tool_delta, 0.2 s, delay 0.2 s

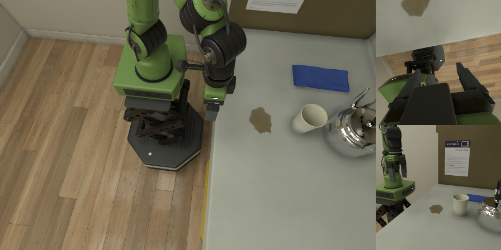R 71 521 283, 2 100 0, -12 0 -99, 88. Camera 706, 0 93 38, 100 0 0

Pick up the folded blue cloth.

R581450518499511501493
